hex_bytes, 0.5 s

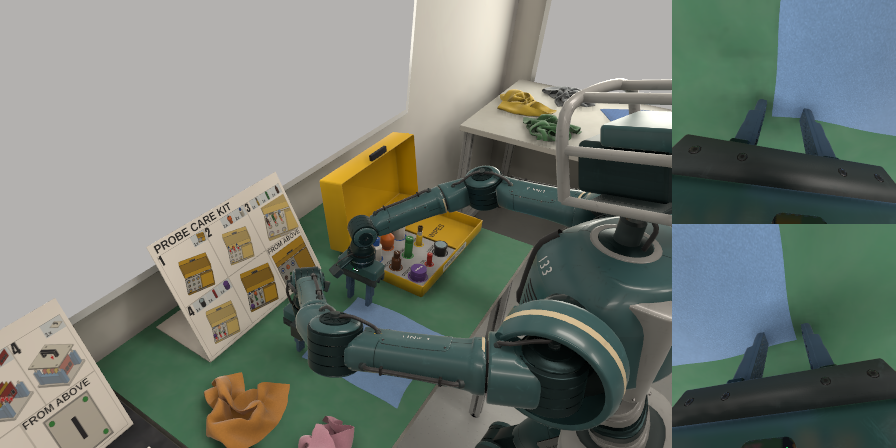R 63 932 1051, 0 100 1, -82 -1 57, 44. L -59 936 868, 0 100 1, 80 1 -60, 44. Base. Camera 1753, 0 56 83, 100 0 0

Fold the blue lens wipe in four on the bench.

8077FF84080080080099B80080082B80080080099D800800800
